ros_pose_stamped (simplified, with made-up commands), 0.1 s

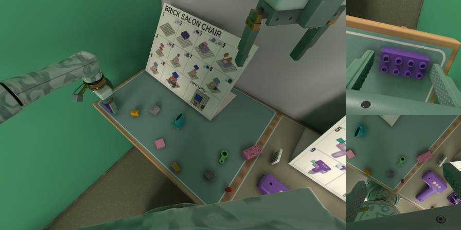R 389 -240 352, 0 -1 -100, 0 -100 1, 110. L 584 199 21, 1 1 -100, 78 62 1, 82. Base. Head -9 57. Camera 157 -10 546, 53 -8 -84, -15 -99 0
right_pose: {position: {x: 0.3893, y: -0.2398, z: 0.3516}, orientation: {x: 1.000, y: 0.000, z: -0.001, w: 0.003}}
right_gripper: {position: 0.1100}
left_pose: {position: {x: 0.5836, y: 0.1993, z: 0.0210}, orientation: {x: 0.434, y: 0.901, z: 0.004, w: 0.002}}
left_gripper: {position: 0.0815}
base: {forward: 0.0000, left: 0.0000, turn_left: 0.000}
head: {pan: -0.150, tilt: 1.001}

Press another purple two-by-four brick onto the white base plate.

right_pose: {position: {x: 0.3893, y: -0.2397, z: 0.3516}, orientation: {x: 1.000, y: 0.000, z: -0.001, w: 0.003}}
left_pose: {position: {x: 0.5837, y: 0.1992, z: 0.0211}, orientation: {x: 0.434, y: 0.901, z: 0.004, w: 0.002}}
base: {forward: 0.0000, left: 0.0002, turn_left: 0.000}
